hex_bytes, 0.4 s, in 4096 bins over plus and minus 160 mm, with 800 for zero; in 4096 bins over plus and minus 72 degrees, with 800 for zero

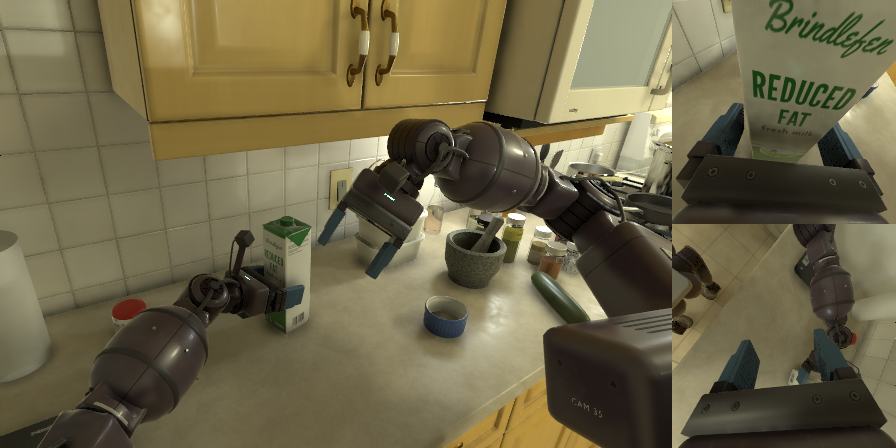R 32 262 474, -51 76 -40, -86 -48 18, 68. L -89 455 683, 65 26 72, 74 1 -67, 90. Camera 553, 2 42 91, 100 -5 0

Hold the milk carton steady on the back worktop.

77683280B8617798C34EF8037FE87E7FD8007FE572
